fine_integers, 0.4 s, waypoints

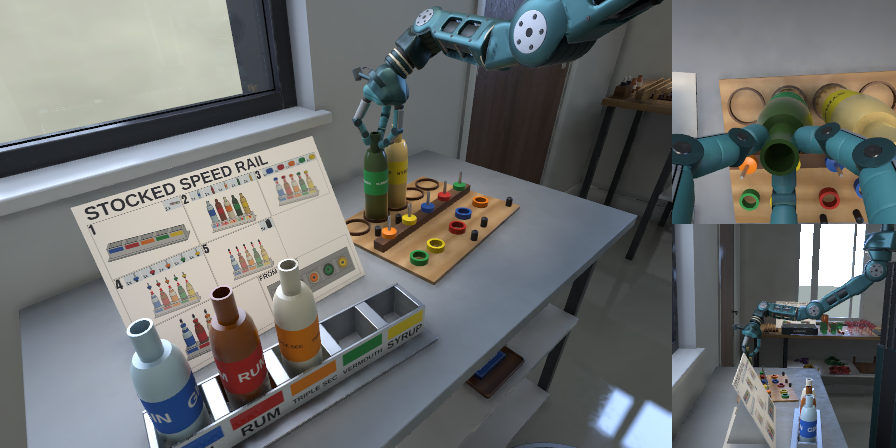R 609 -293 214, 20 -3 -98, -76 -64 -14, 19, tips 0 -21 152, 15 9 152, -13 8 151. Base. Camera 293 481 503, 42 -74 -52, -89 -46 -6
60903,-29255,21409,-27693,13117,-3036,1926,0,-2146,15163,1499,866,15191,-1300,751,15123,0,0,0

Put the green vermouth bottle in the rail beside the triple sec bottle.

60862,-29248,23742,-27691,13118,-3060,468,0,-1184,14787,119,77,14516,-139,73,14564,-10,0,2
